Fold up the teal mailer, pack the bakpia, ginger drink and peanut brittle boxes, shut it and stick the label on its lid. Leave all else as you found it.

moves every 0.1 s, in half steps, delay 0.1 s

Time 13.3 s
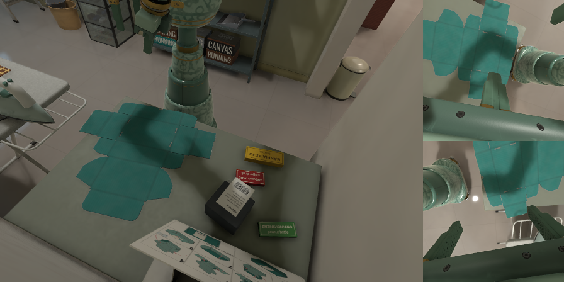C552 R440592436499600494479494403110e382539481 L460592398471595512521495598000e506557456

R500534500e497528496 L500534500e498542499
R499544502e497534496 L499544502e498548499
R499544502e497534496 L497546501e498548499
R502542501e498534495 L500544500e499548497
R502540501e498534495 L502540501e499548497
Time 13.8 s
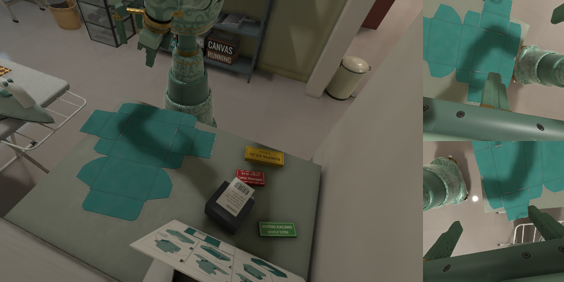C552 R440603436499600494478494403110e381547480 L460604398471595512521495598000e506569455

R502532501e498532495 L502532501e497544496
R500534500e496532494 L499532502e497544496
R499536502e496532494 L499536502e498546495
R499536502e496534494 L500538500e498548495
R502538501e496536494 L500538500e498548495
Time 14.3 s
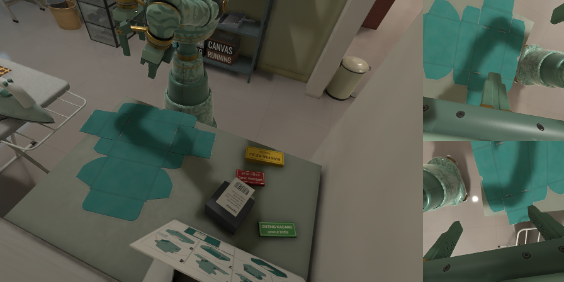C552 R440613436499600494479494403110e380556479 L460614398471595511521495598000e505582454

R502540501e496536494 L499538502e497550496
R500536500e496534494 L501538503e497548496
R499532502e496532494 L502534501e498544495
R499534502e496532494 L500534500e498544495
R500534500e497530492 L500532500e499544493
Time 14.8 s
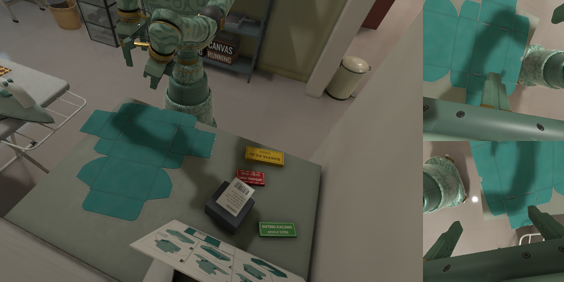C552 R440624436499600494479494403110e379566477 L460624397471595511521495598000e505595454

R500534500e497532492 L499534502e499546493
R502534501e496534491 L501536503e499548493
R501536503e496534491 L502536501e501548494
R499536502e496534491 L502536501502500501500e502546492
R500536500e496532491 L500536500e503546490
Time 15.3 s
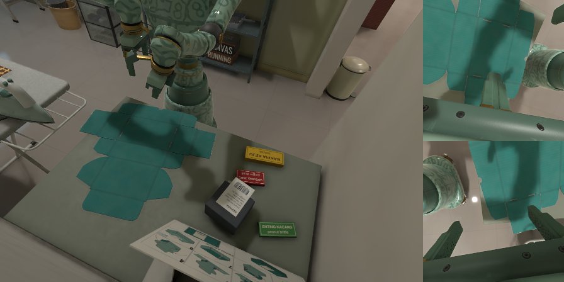C552 R440634436499600494479494403110e378575475 L460634398471595512521494598000e505608452

R500536500e496534491 L500538500e505550489
R501538503e495536488 L500538500e511552488
R499540502e495536488 L502540501e514552485
R500540500e495536488 L502538501e519550485
R502540501e495534488 L499538502500500500500e523548481
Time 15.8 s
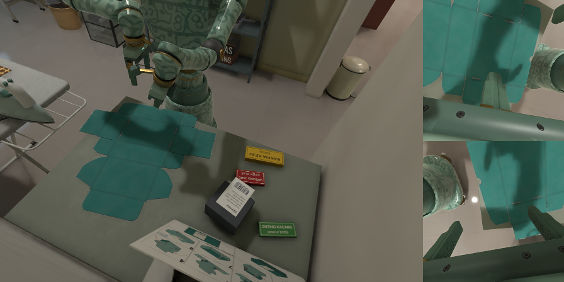C552 R440645435499600494479494403110e376584472 L460645397471595512521494598000e509622449

R502536501e495532488 L499536502e529546479
R501538503e495534488 L502536501e535542475
R501536503e495532488 L502534501500500500500e539536473
R499528502e495524488 L501528503e537530472
R499518502e496516491 L499516502e533518474
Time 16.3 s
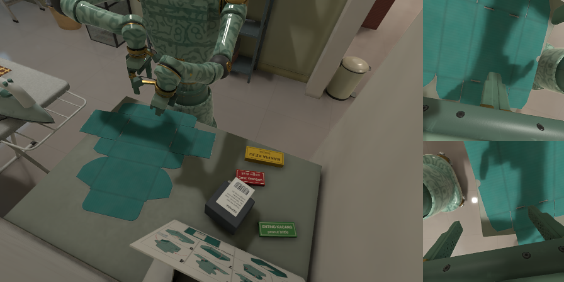C552 R440654436499600494479494403110e375593469 L460655398471595512521495598000e518633442

Re498504495 L499506502e528502481
Le518494491
hold
hold
L502502501500500500500
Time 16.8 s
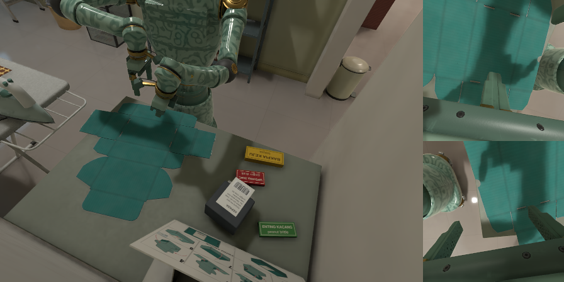C552 R440655436499600494479494403110e375593468 L460655398471595512521494598000e521633439

hold
R501514512494500499489 L496512503
R498542530479498498500 L488540505503500499500
R494564546466496496485 L481560506504500500500
R495570554462494494500 L481566506504500500500
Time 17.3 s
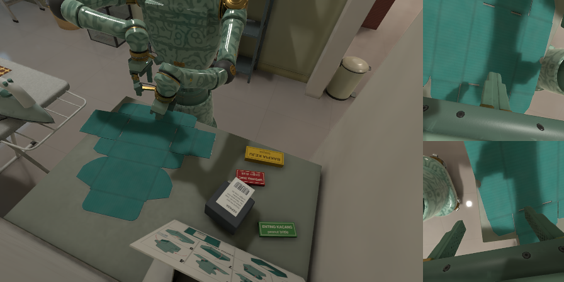C552 R439663441500598480480480404089e370599471 L458663398471595514521493597000e519636441

R497572550464494495492 L481566506505498498500
R498578544465496498500 L481568506505498498500
R500586531467498499500 L481566506504500500500
R499594515473498500500 L483566507504498500500
R499580502483498502500 L486552506503498499500
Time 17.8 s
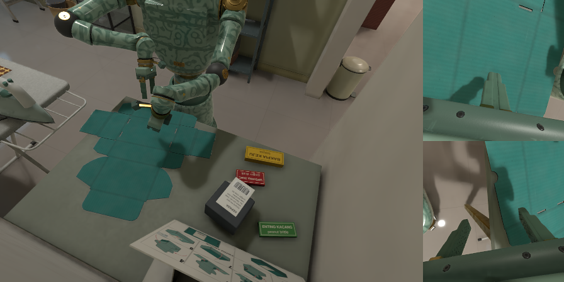C552 R439686451504587452482453414081e366620476 L453681400472594518520487597000e513641446

R500544500 L492528503
R500510500497500501500
hold
hold
hold
L502500501
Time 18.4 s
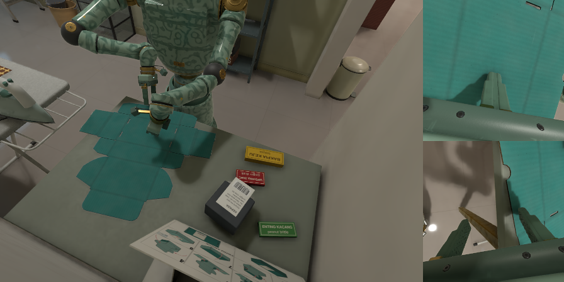C552 R439691451504586449483450415081e367625477 L451685400472594519520487597000e512642446

L501510503
L499520502
L499522502
L500524500
L500526500
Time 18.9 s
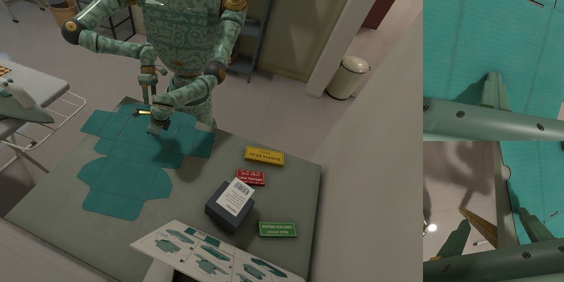C552 R439691451503586448483450415081e367624477 L452686400471594518520487597000e511642447

L500524500
L500522500
L501522503501500498500
L502520517
L507520535
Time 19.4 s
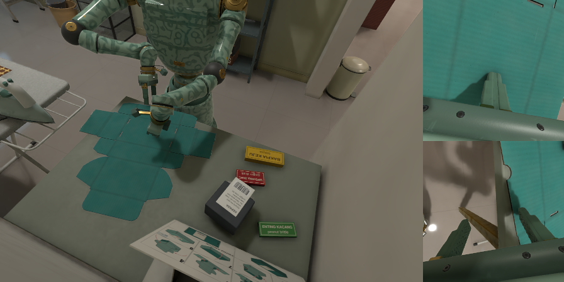C552 R439691451504586449483450415081e367625477 L452686400472594518520487597000e512643447

L511520553
L512522560
L512522560
L511522557
L507522544
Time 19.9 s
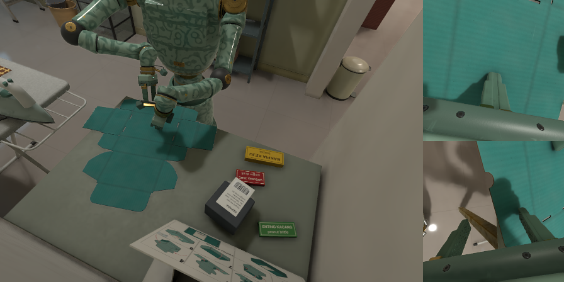C552 R439691451504586449483450415081e367625477 L454686411471594516520490598000e520652452

hold
hold
hold
R491498473500498500500
R484492452500496500500
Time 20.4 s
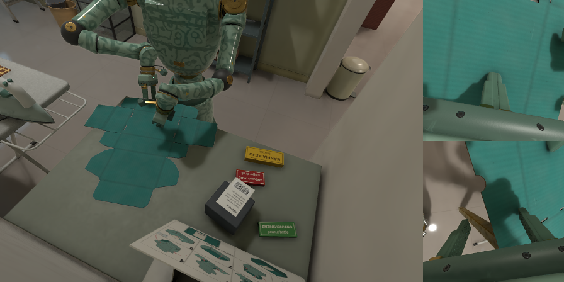C552 R438691449504586449483450415081e366624477 L454686413471594516520489597000e521653452

R484474456500496500500
R491456470 L502522514
R493444474
R492442467498500499500
R490446454
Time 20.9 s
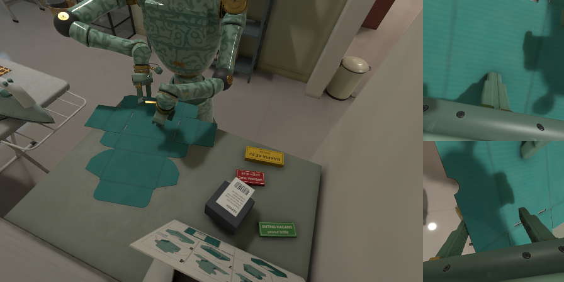C552 R436680441506587451485452414082e363614477 L454686413471594516520489597000e521653452

R488454444497502501486
R486474439509502500500
R488490444524500497474 L500524513
R491504452532500494500
R490514454534502495494
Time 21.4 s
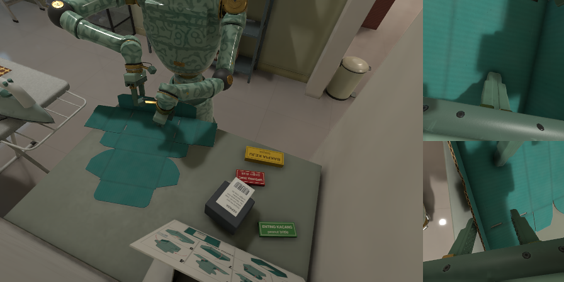C552 R433674428508593465484467407055e364606475 L454686413471594516520489597000e521653452

R491524457535502493500
R492528460532500494500
R494522477520500497500
R496512494509500500488
R501500521507500499500 L501522512
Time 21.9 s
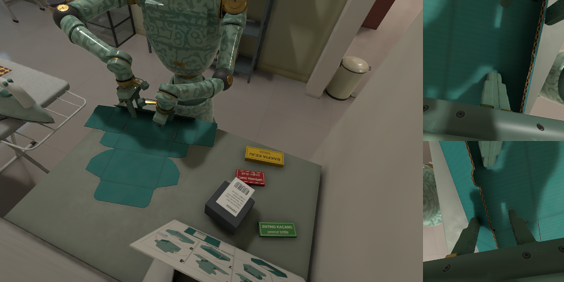C552 R432678421512599488483491402038e370608471 L454686413471594517520489597000e521653452

R506494541512500499487
R508504554514500498500
R509516552514500498491
R505534539
R502544521504500500497
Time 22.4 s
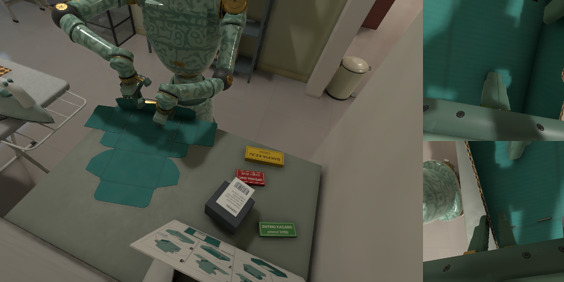C552 R434680433514599498483501402016e368608472 L454686413471594517520489597000e521653452

R502530514
R502510510e500498500
R501502507
hold
hold
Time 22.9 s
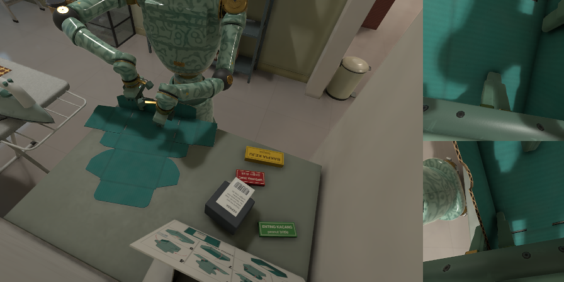C552 R434684435514599499483502402013e368610473 L454686413471594517520489597000e521653452

R500500500500500500487
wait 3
L502522510
hold
hold
R499502502 L511480505495500488510
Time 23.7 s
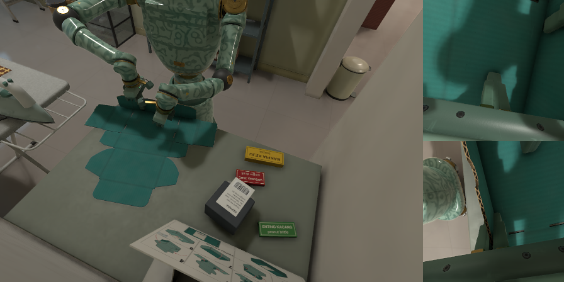C552 R435684435514599499484501401002e368610473 L454686413471594517520488597000e521653452

R499504502 L521438502488498480512
L528406499483498480500
L538406501482498482514
L559432512489500487500
L582456524496500494514
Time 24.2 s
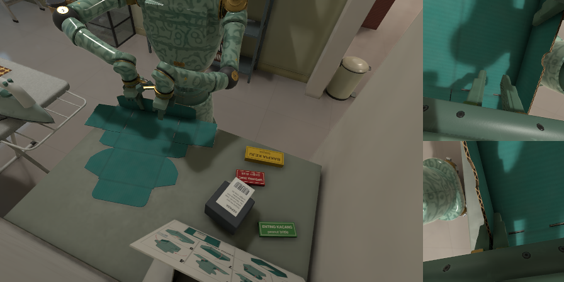C552 R434684435514599499483501401002e368610473 L462669414485599504517499598026e531641443

L595470533
L593480537503500499510
L585502532
L570528525
L542558506e526550541
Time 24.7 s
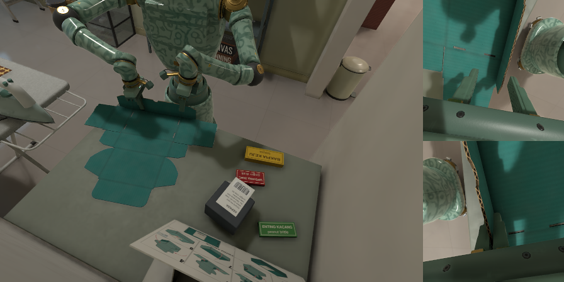C552 R435684435514599499483501401002e368610473 L485665422487599504517499599050e555639447

L512576486
L490558468
L477526452
L465506450
L452502457e436500485
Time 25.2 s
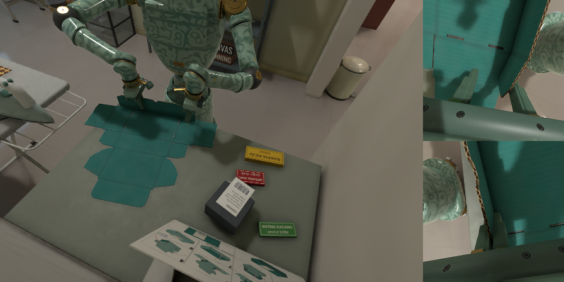C552 R434684435514599499482502402002e368610473 L485677415487599505517497598050e547648450

L445502472e433502490
L440500485
L439500505497500501500
L442500524
L454498542
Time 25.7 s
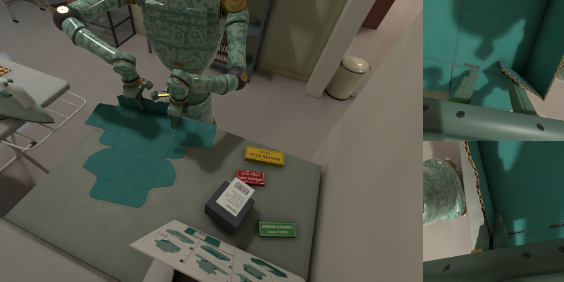C552 R434684435514599499482501402002e368610473 L470678411487599505518498598050e532647448

L468498549
L483500534
hold
L497500505
hold
